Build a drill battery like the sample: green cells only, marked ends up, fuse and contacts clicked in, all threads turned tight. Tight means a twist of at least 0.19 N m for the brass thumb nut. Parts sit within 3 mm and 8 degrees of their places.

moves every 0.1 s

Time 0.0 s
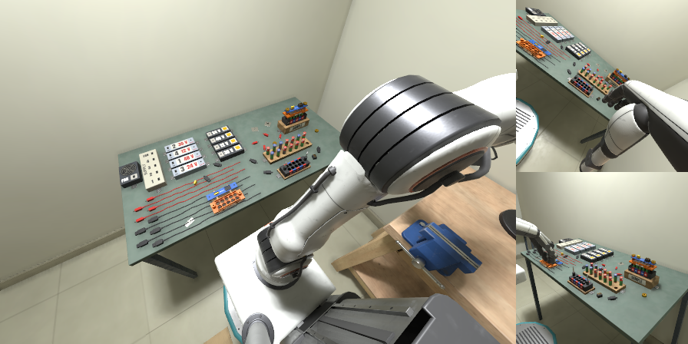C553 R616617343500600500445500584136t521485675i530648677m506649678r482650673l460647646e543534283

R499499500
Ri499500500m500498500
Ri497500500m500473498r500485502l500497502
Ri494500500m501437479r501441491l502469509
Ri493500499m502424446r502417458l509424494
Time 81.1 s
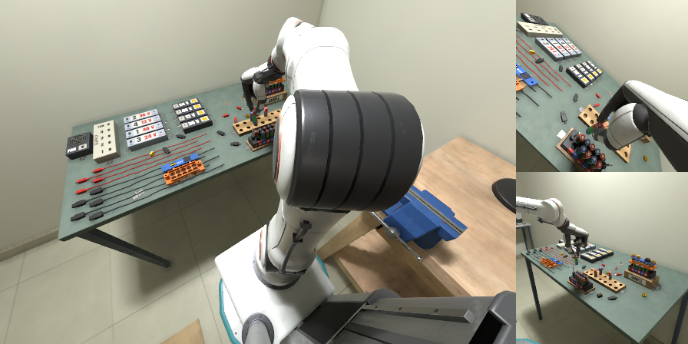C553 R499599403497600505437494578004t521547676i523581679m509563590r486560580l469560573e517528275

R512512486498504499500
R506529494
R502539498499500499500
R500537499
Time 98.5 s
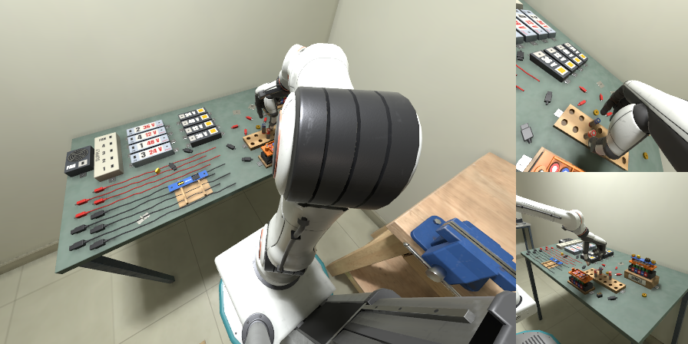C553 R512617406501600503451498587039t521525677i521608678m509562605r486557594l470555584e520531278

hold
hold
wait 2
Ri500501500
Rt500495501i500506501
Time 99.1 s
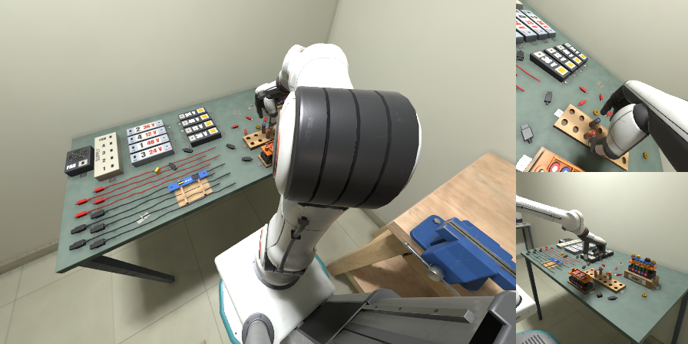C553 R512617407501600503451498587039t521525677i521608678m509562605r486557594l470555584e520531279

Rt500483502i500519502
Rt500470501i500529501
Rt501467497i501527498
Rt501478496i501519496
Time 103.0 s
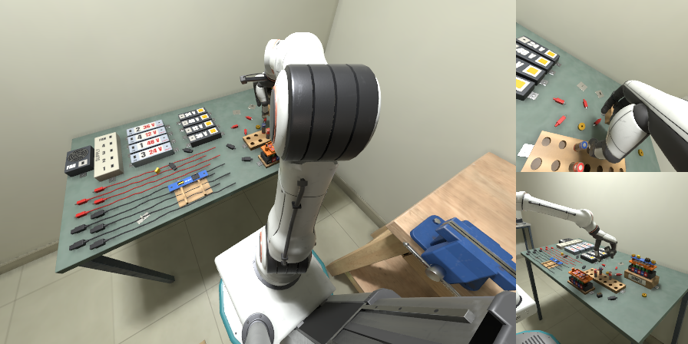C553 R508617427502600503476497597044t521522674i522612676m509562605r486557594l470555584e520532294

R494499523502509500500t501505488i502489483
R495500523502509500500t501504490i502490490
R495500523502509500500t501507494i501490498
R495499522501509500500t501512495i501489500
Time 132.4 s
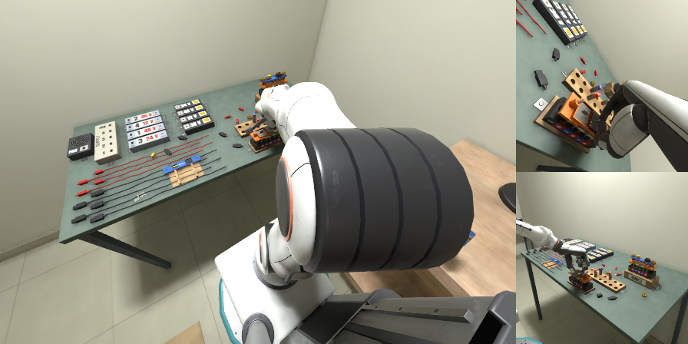C554 R516621404531591526460488591000t524556654i526575657m510563595r486560584l469557577e516525263

R498502499
R499502499496501501500
R501503500492501502500
R502503502489500503500i501497498
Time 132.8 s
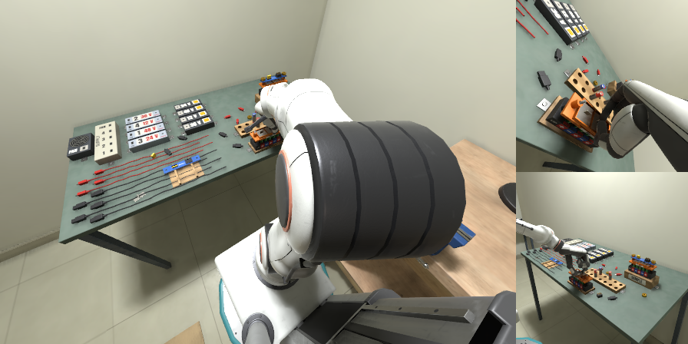C554 R515622403530593520461493592000t524556654i526575657m510563595r486560584l469557577e516525266

R502502502488500503500
R501501501492501502500
Rt500502500
R500500500
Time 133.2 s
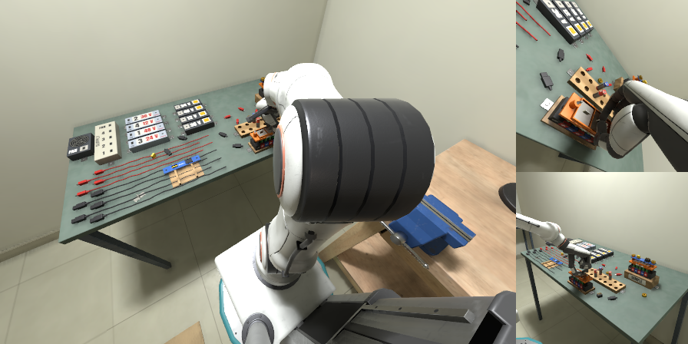C554 R515623403527596509461502592000t524555654i527575656m510563595r486560584l469557577e516524271

hold
Rt500502499i500498499
Rt500501500i500499500
R500499500t500499500i500501500
Ri500502500
R500498500t500498500i500502500
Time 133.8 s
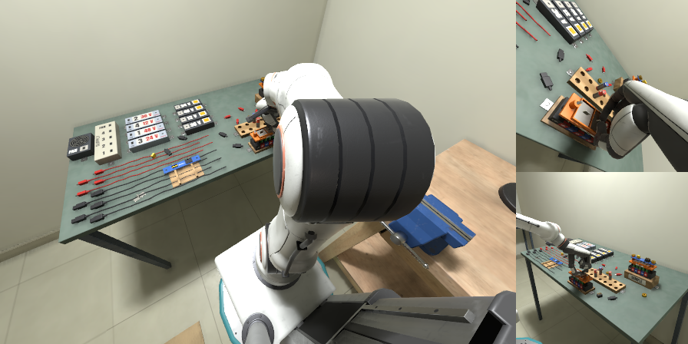C554 R515622403527596510461502592000t524554655i527576656m510563595r486560584l469557577e516524271

Rt500497500i500503500
Rt500494500i499507500m500500502r500499501l500500501
R500499500i499507500m500499506r500500503l500499502
R500496499i499505500m499499507r500500503
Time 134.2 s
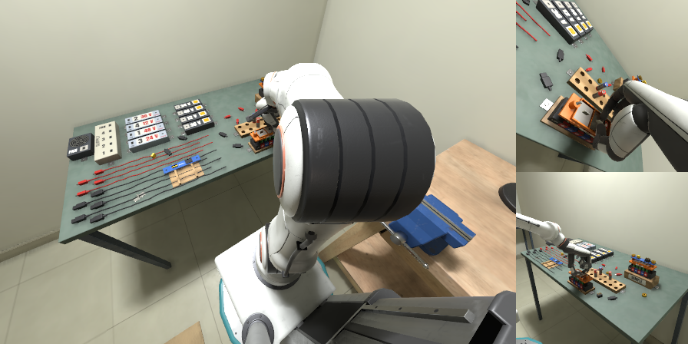C554 R515622403527596509461502592002t524549655i526582656m510562597r486559586l469557578e516524271

R499486499i499504501m499500503r500500503l500500502
R497475498500499500500m500500503r500500503l501500502
R488474492499496500500m500500503r500500503l501500502
R477480486498493501500r500500503l501500502
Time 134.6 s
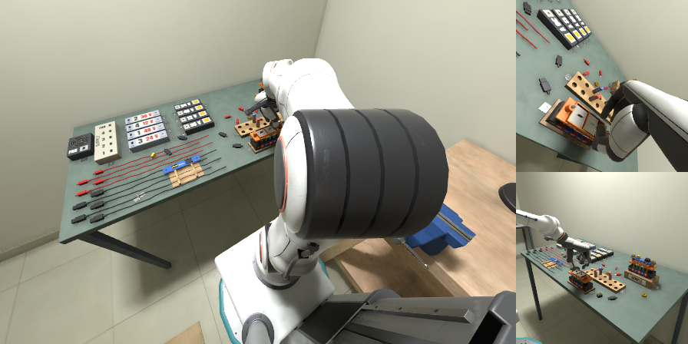C554 R513614402527596510459502591005t524547655i525586657m509562603r486559590l469556580e516525267

R467493480498488501500m500500502l500500502
R461503476497484502500m500500502r500499502l500500502
R459509474496482502500i500499500l500500502
R458510474496481502500r500499502
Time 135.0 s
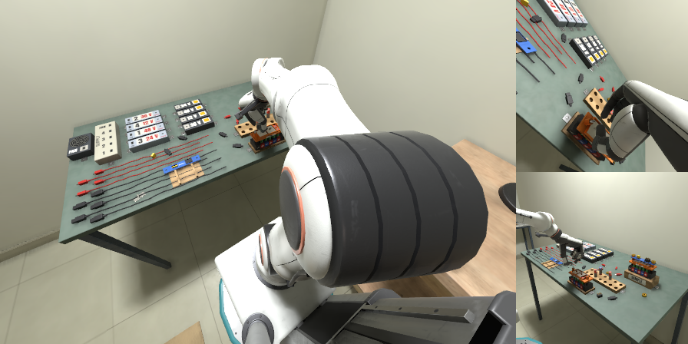C554 R499613394524596512443504582005t524547655i525586657m509561605r486559592l469556583e517525262

R458510474496481503500r500499502l501499501
R459510474496482503500l501499501
R459510474496482503500
R459510474496481503500
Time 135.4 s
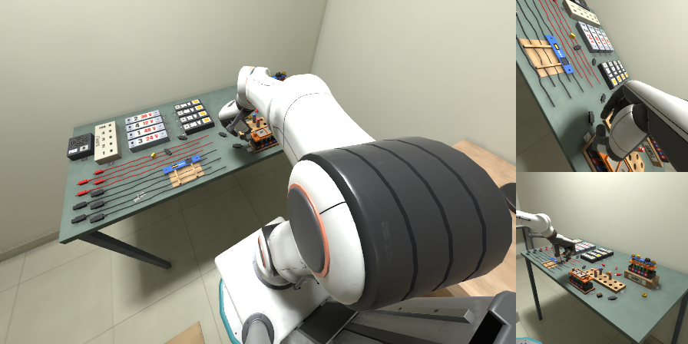C554 R479617382518597514421507561005t524547655i525586657m509561605r486557594l470555584e519526260

R459510475496481503500
R458511475496482503500
R459510475496482503500
R459510474496481503500
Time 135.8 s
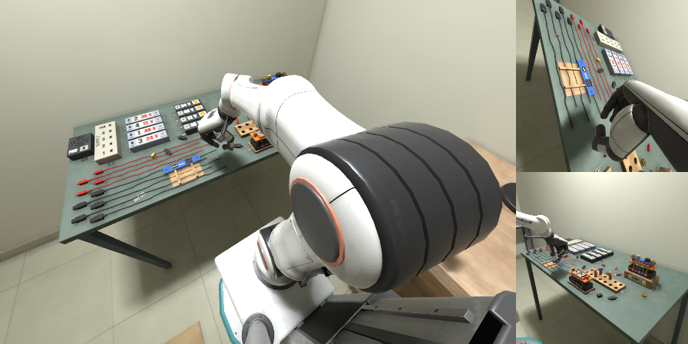C554 R461622371513598513407507536005t524547655i525586657m509561605r486557594l470555584e520525263

R459510475496482504500
R458510475496482504500
R459510475496482503500
R459510475496482503500
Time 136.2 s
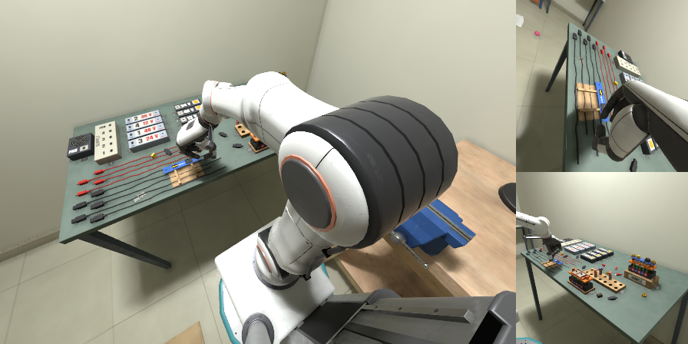C554 R442626360507599512401505510005t524547655i525586657m509561605r486557594l470555584e518525270

R459510475495481503500
R459510475496481503500
R459510475496482503500
R458510475496482503500
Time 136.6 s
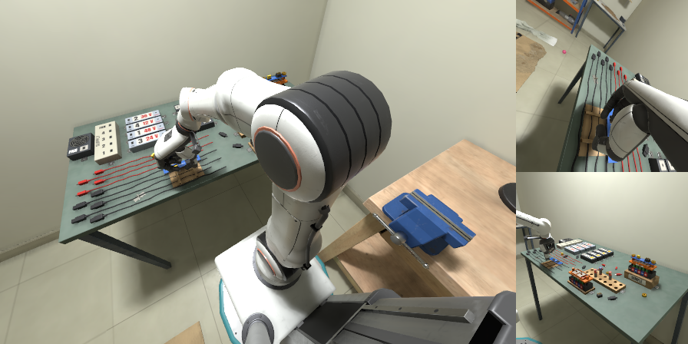C554 R424630349502600508402503482005t524547655i525586657m509561605r486557594l470555584e512525280

R459510476496482503500
R459511475496482503500
R459510475496482503500
R458510475496481503500
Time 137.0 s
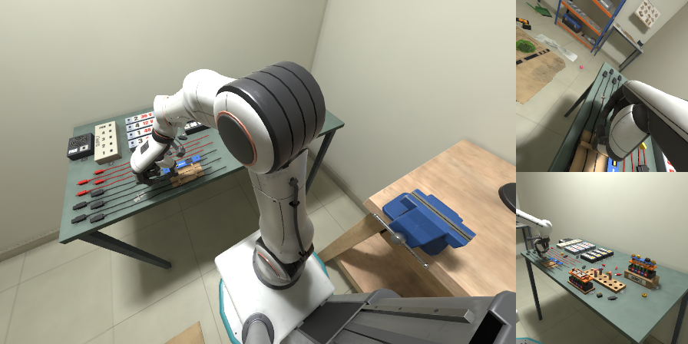C553 R406638342498600503411499455005t524547655i525586657m509561605r486557594l470555584e501531294

R458510476496482503500
R461510477496483503500
R466509479497485503500
R474507484497488502500
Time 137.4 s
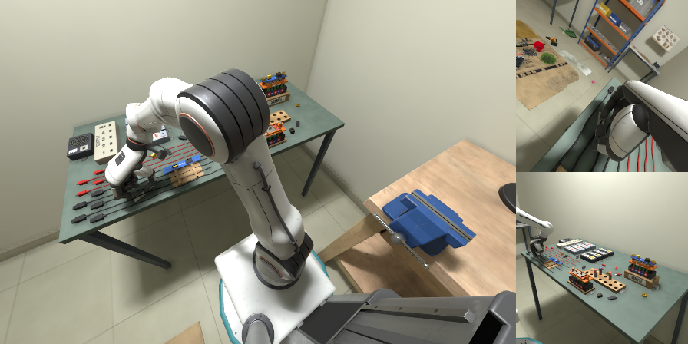C553 R389642332496600497425495434005t524547655i525586657m509561605r486557594l470555584e487537302

R486503491498493502500
R496501497
hold
hold
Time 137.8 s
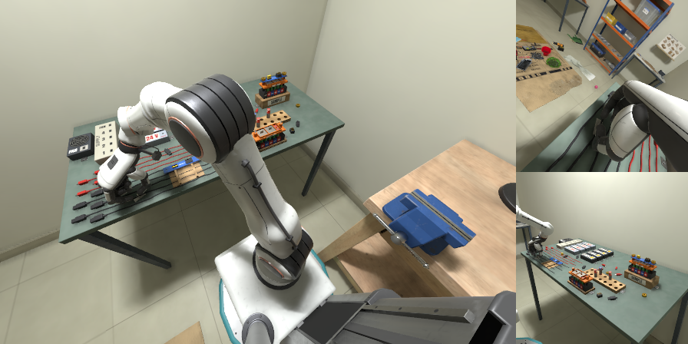C553 R385643330495600495430493429005t524547655i525586657m509561605r486557594l470555584e483539304

hold
R500500502
R499501503
R498502504
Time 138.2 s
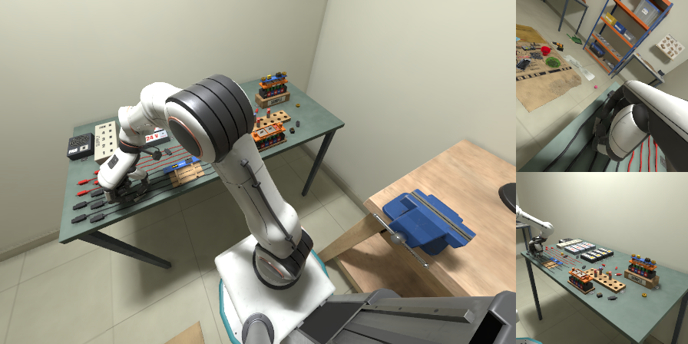C553 R384643330494600495429493429005t524547655i525586657m509561605r486557594l470555584e483539304

R499503503
R500504501
R501504500
R502503499
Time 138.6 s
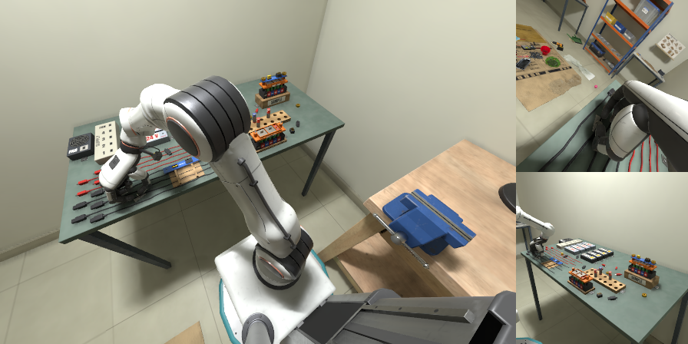C553 R384645331494600495429493430005t524547655i525586657m509561605r486557594l470555584e481540305

R502503499
R501503500
R501499500
hold
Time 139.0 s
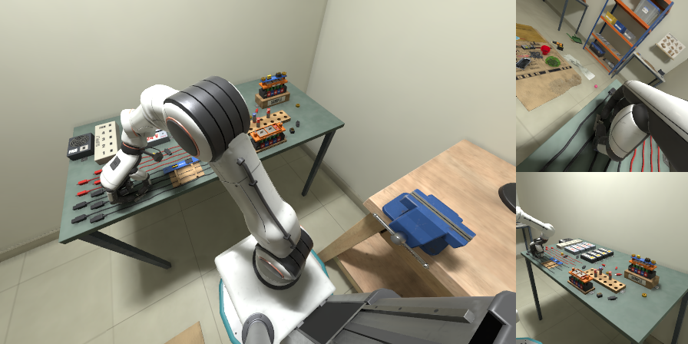C553 R384646331494600495429493430004t524548655i525586657m509561605r486557594l470555584e481540305

hold
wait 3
Rt500504500i500496500
Rt500505500i500495500
Ri500495500
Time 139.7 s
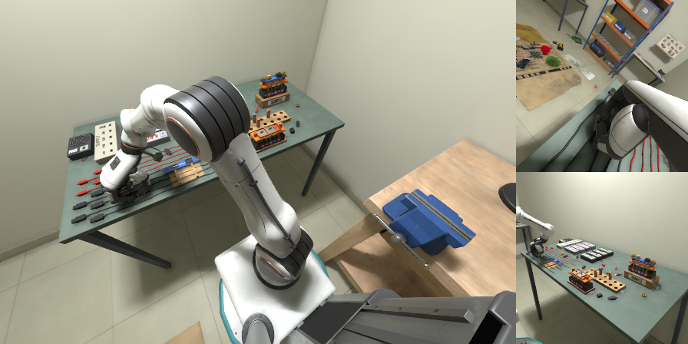C553 R384646331494600495429493430000t524552655i525582657m509561605r486557594l470555584e481540305

Rt500503500i501494500
Rt500503500i501494500
Rt500503500i501494500
Rt500500499i500499499
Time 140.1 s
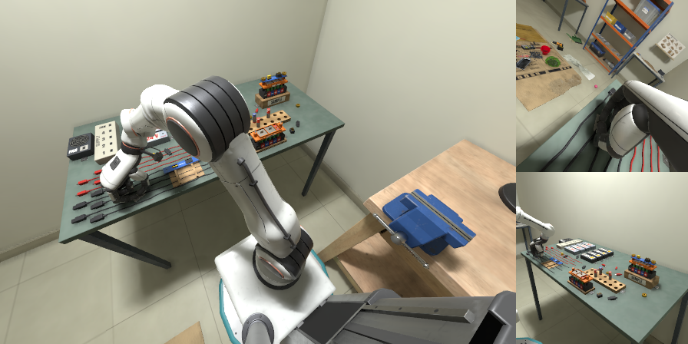C553 R384646331494600495429493430000t524554655i527576657m509561605r486557594l470555584e481540305

Rt501501498i500499498m500500498r500500498l500500499
R501499500t501504497i501497497m500499495r500500496l501500496
Ri501496498r500500496l501501496
R502495500t500504498i500496498m500500495r500500496l501501496
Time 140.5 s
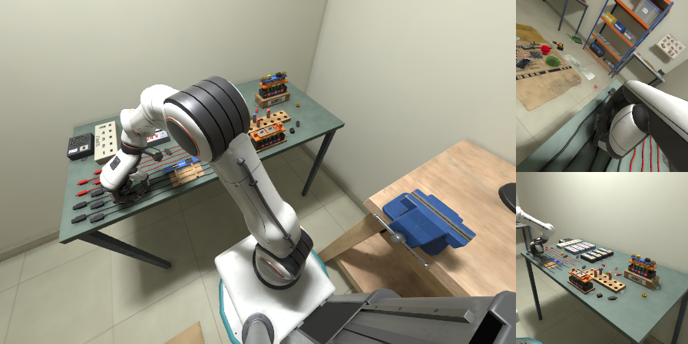C553 R384646331494600495429493430000t525555653i527575655m509561601r486557590l470556581e481540305

R506485502t500504499m500500495r500500496l501501496
R513477506500501500500r500500496
R525475514500505500500i501496499m500500496r500501496l500501497
R536479520500511500500m500500496r499501496l500501497
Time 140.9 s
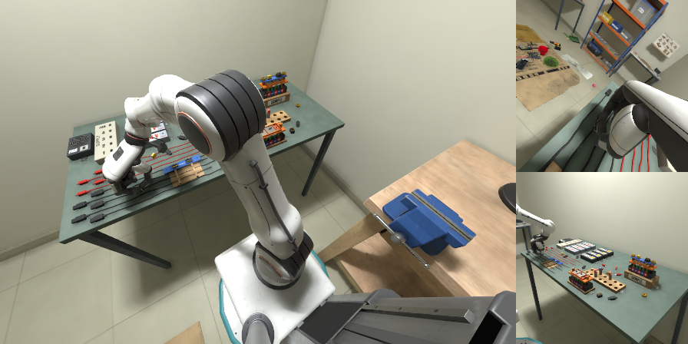C553 R391637336494600496426492434000t524555654i527575656m509561595r486558585l470557576e487537303

R541483523500515500500t501504498m500500496r499501496l500501497
R543487523500517499500t501505498i501495498m500501496r499501496l500501497
R544490524500519499500
R544491524500519499500m500502498r500502498l500501498
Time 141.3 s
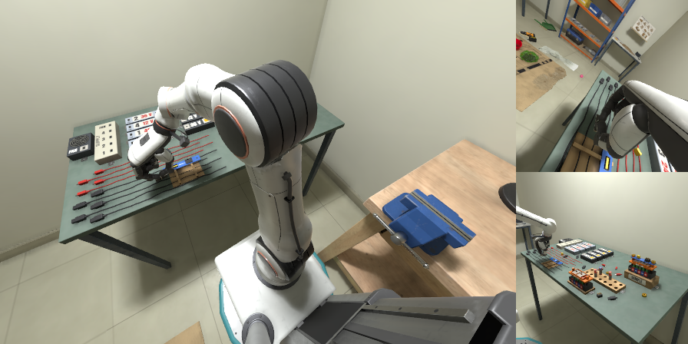C553 R409632346492600497411492456000t524555654i527574656m509562591r486559581l469558573e501532296

R545491525500519499500
R544491524500519499500
R544491525501519499500m500501499r500502499
R544491525501518498500
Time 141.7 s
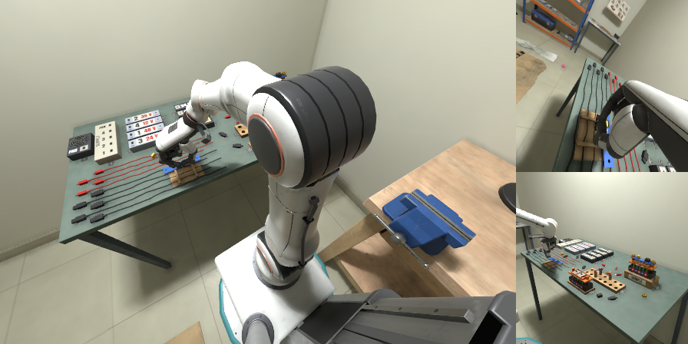C554 R428624353491600499402491483000t524555654i527574656m509564589r486561580l469559572e511525283

R543491524500518498500
R544491524500519498500
R544490525501519499500
R544491525501519499500
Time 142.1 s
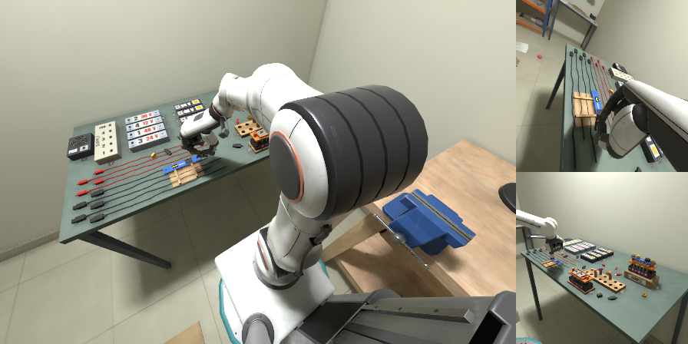C554 R447620364491600501401491511000t524555654i527574656m509564589r486561579l469559572e516524274

R543491525500519498500
R543491525500519498500
R543491525501519498500
R543491525501519498500
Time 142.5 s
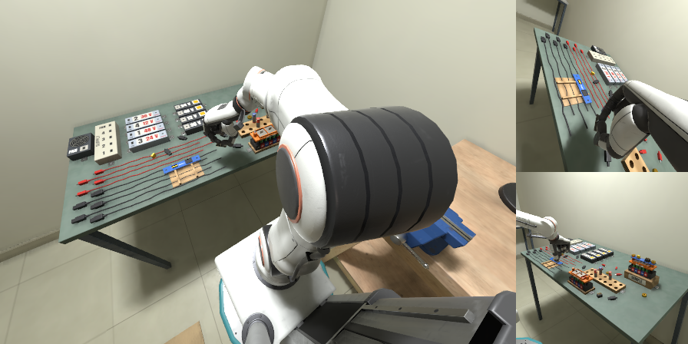C554 R463617373492600503407492536000t524555654i527574656m509564589r486561579l469559572e517525268

R544491525501519498500
R543491525500518499500
R544491525500519499500
R543491525501519498500
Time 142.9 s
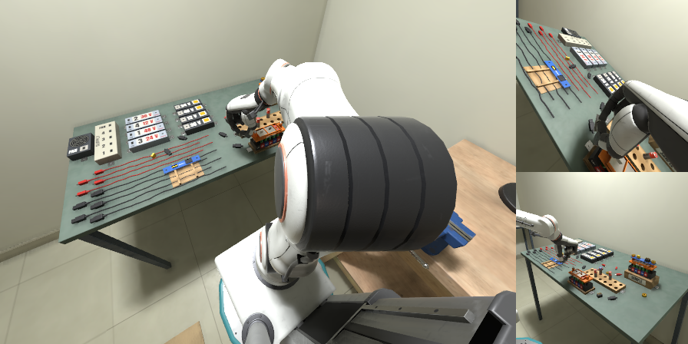C554 R484613385493600504423492563000t524555654i527574656m509564589r486561579l469559572e516525266

R543491525501519498500
R543491526501519498500
R544491526500519498500
R544492526500519499500
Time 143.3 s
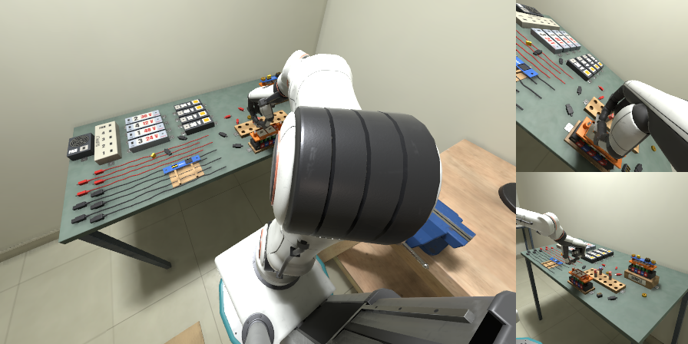C554 R503609396495600505444493582000t524555654i527574656m509564589r486561579l469559572e515525268

R543496526501519499500
R541503524501518498500
R535514521501512498500
R527523516501505498500
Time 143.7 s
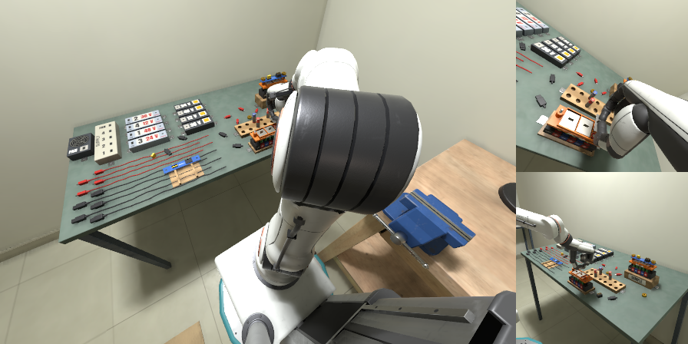C554 R519612405497600506462493592000t524555654i527574656m509564589r486561579l469559572e516524275

R515527509
R505523503
R501513501
hold
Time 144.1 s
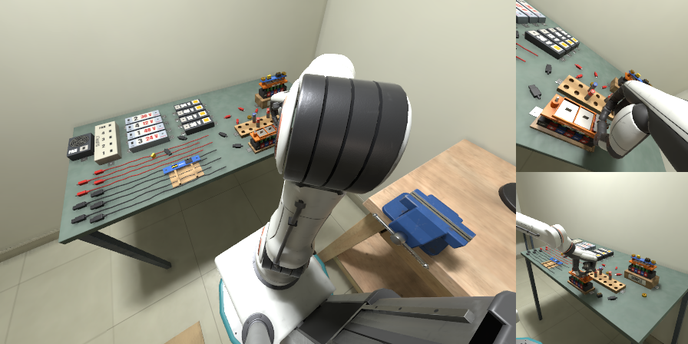C554 R522620407498600507462493592000t524555654i527574656m509564589r486561579l469559572e517525280

hold
hold
hold
R499499499
hold
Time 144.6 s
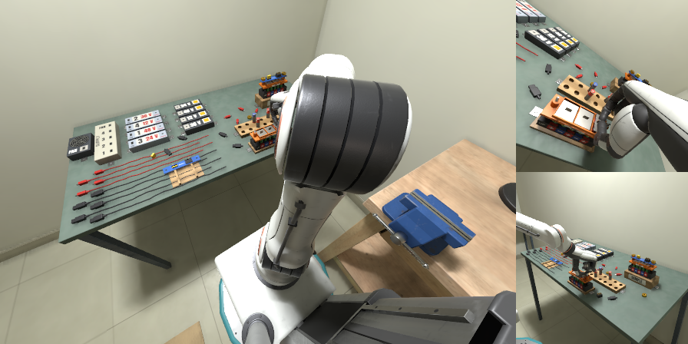C554 R522620407498600507462493592000t524555654i527574656m509564589r486561579l469559572e517525279

hold
hold
R499500500505502496500
R499500500509503492500
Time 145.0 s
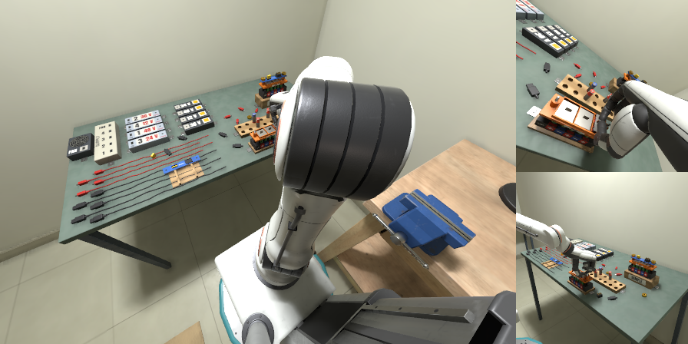C553 R521624411501600510463491592000t524555654i527574656m509564589r486561579l469559572e516529281

R498500498510501489500
R498501498508500488500
R498502499505500492500
R498503499
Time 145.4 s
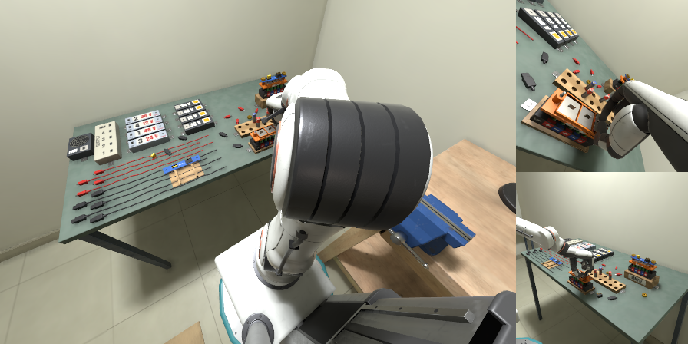C554 R522621407515597521463486592000t525555654i527574656m509564589r486561579l469559572e515524271

R498502499
R498501499499500501500
R499502500494500504500
R501504501489500507500
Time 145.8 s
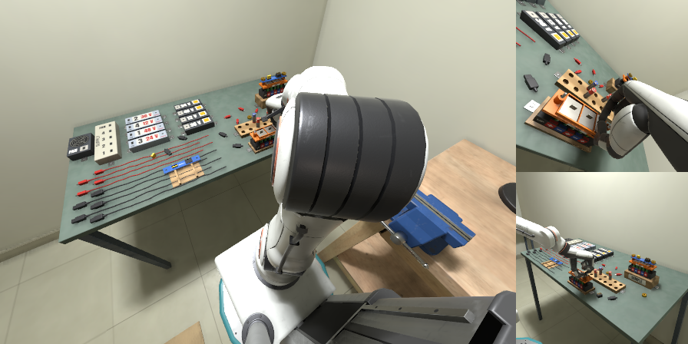C554 R521622407512598515463490592000t524555654i527574656m509564589r486561579l469559572e515524273

R503504502486501509500
R503503502485501509500
R502501501490501505500
R501501500
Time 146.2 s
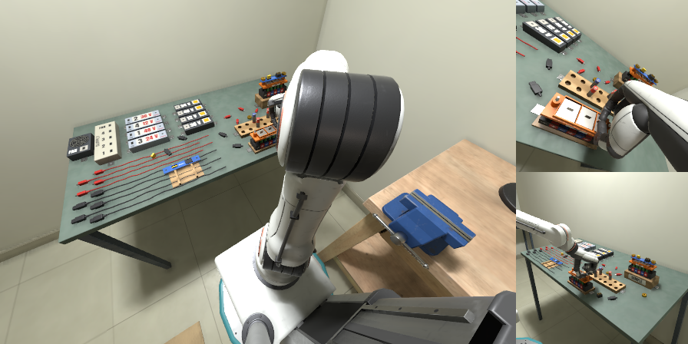C553 R521627411502600499464502593000t524555654i527574656m509564589r486561579l469559572e517529287

hold
R500501499500500500500
hold
Rt501504499i500496498
